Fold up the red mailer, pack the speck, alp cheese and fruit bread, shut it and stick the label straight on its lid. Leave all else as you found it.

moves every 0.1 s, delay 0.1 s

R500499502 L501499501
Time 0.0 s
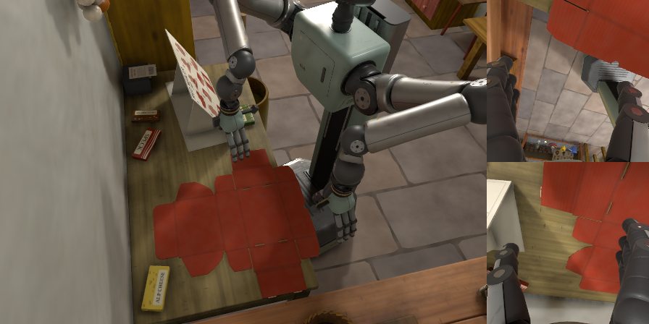C553 R493739460500600501546501411126t500425645i523574647m500574647r477574647e488648533 L568746391500600501454499589126t500576645i523426647m500426647r477426647e636642405

R500497502 L501497501
R501491501e501493498 L500491502e498492499
R501484501e500485498 L500483502e498484498
R501477501e500479498 L501477501e498479499
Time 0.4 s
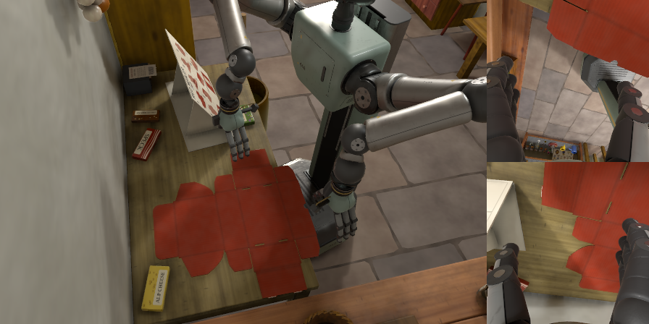C553 R493735460500600501546501411126t500425645i523574647m500574647r477574647e488644533 L568742391500600501454499589126t500576645i523426647m500426647r477426647e636638406

R501473502e502477499 L501473501e499477501
R500474502e502478499 L501473501e499478501
R500478502e501480499 L500477502e498479499
R501480501e500481498 L500480502e498480499
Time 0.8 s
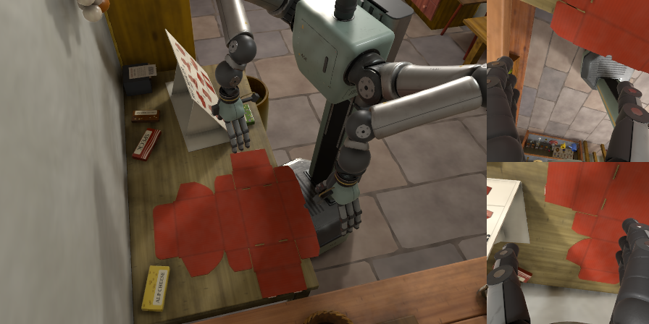C553 R493725460500600501546501411126t500425645i523574647m500574647r477574647e488634533 L569731391500600501454499589126t500576645i523426647m500426647r477426647e636629406

R501480501e500481498 L500480501e498481498
R501480501e500481498 L501479501e498481498
R500479502e500480499 L501479502e498479499
R500481502e500481498 L501481502e498480498
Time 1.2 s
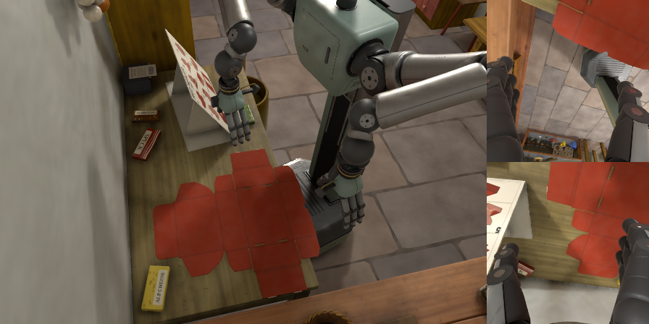C553 R493715460500600501546501411126t500425645i523574647m500574647r477574647e488625533 L569721391500600501454499589126t500576645i523426647m500426647r477426647e636619406

R501486502e499484497 L500486502e497484496
R501493501e499492497 L500493501e497491496
hold
hold
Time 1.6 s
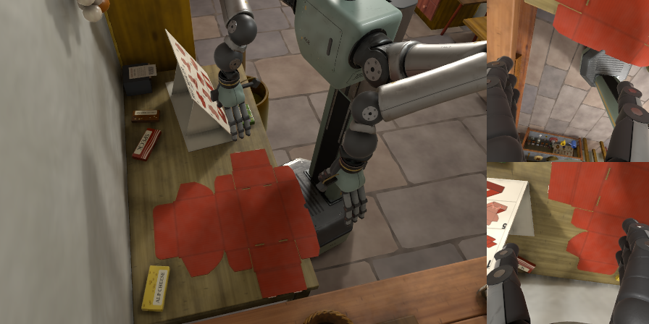C553 R493713460500600501546501411126t500425645i523574647m500574647r477574647e488621532 L568719391500600501454499589126t500576645i523426647m500426647r477426647e636615405

hold
hold
hold
L500498501500499501500
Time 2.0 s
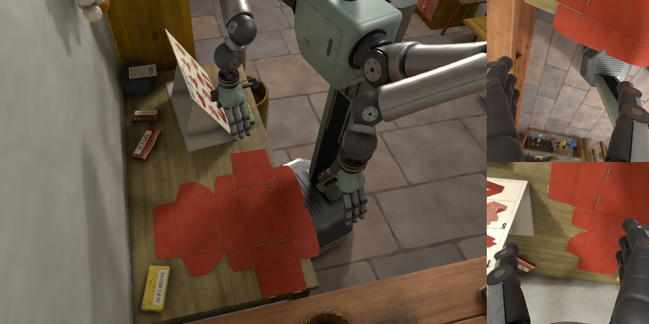C553 R493712460500600501546501411126t500425645i523574647m500574647r477574647e488621532 L568719391500600501454499589126t500576645i523426647m500426647r477426647e636615405

L498500500501497502500
L495502497502493504500
L492503494504489507500
L489505492506485509500
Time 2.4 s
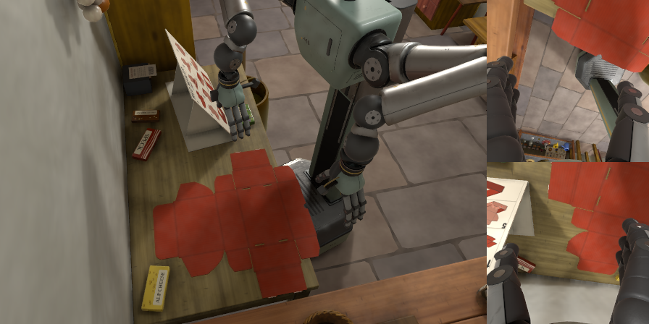C553 R493712460500600501546501411126t500425645i523574647m500574647r477574647e488621532 L565720389492600506443491581126t500576645i523426647m500426647r477426647e639619404

R501499502 L487507491508482511500
L483509489510480512500e516535487
L479512488512478513500e514541485
L475515488514477513500e510544485
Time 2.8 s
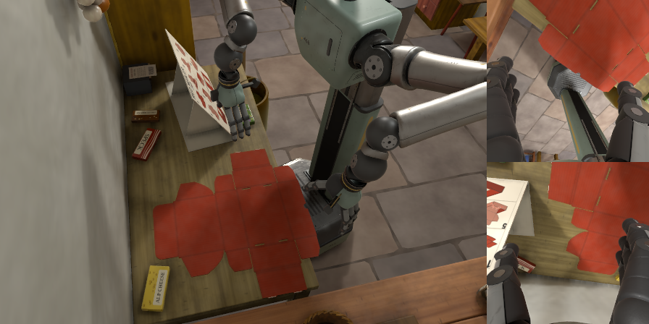C553 R493712460500600501546501411126t500425645i523574647m500574647r477574647e488621532 L556725384471594516424467556126t500576645i523426647m500426647r477426647e646633399

L471517489516477512500e505548484
L466519491518477512500e499550484
L461521493519477511500e493552484
L456523496520479509500e484551484
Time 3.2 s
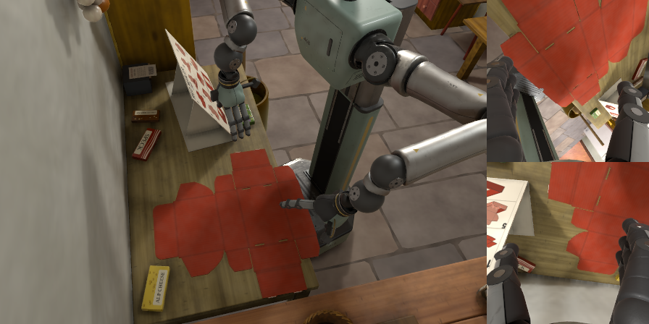C553 R493712460500600501546501411126t500425645i523574647m500574647r477574647e488621533 L542733380451583526419446520126t500576645i523426647m500426647r477426647e646655392

L452522500520481507500e476547485
L449522505520483505500e473545485
L445519508519485504500e465540487
L445516511517488503500e462534490
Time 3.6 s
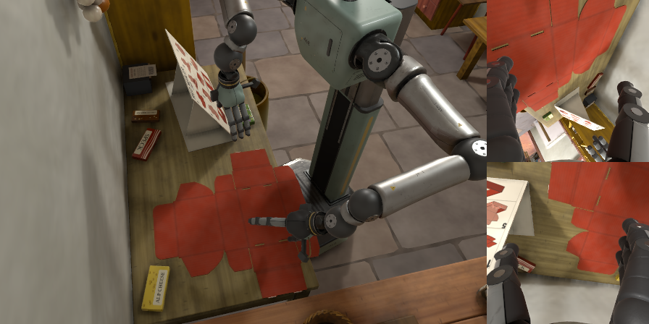C553 R493712460500600501546501411126t500425645i523574647m500574647r477574647e488621533 L519743381437569536423439481126t500576645i523426647m500426647r477426647e634674386

L446514515516490501500e458528491
L450511516514492500500e458520493
L453507516512494499500e459515496
L457505516509495499500e461511497
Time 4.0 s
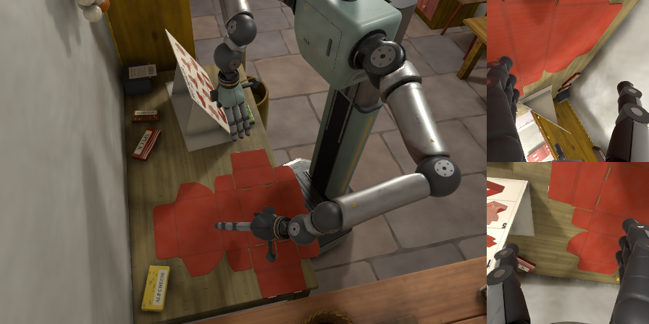C553 R493712460500600501546501411126t500425645i523574647m500574647r477574647e488621533 L496748388433561543426447459126t500576645i523426647m500426647r477426647e615683383

L462502515507496499500e466506499
L468500513506496498500e469504500
L476500511504497498500e476502501
L483499508e482501501
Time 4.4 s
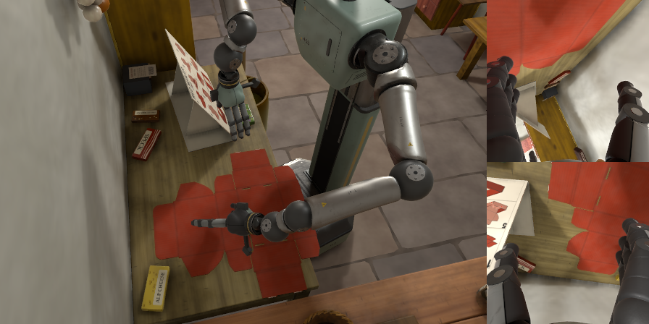C553 R493712460500600501546501411126t500425645i523574647m500574647r477574647e488621533 L481749393432558544427453450126t500576645i523426647m500426647r477426647e603685383

L490498506501499500500e489502501
L496499503e493501500
hold
L501498501
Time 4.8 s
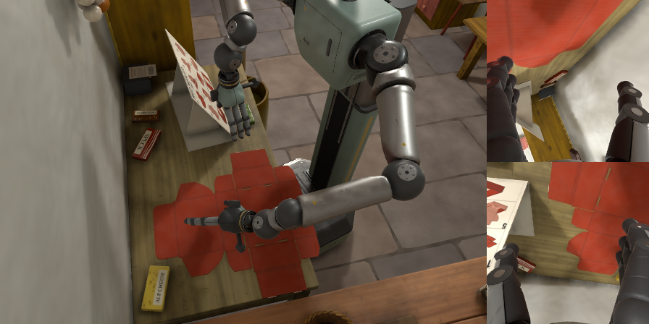C553 R493712460500600501546501411126t500425645i523574647m500574647r477574647e488621533 L478749394432558545427454449126t500576645i523426647m500426647r477426647e600685383

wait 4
L501498502
hold
L501498502
hold
